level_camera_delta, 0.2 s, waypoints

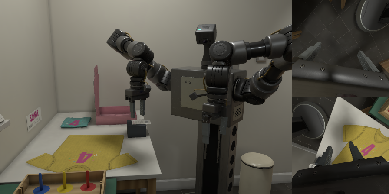R -39 312 1083, 0 100 0, -70 0 -72, 50. L 241 312 809, 0 100 0, 70 0 72, 110. Base. Camera 534, 0 21 98, 100 0 0

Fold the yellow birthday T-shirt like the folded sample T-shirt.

R500500500 L500500500 B544500500
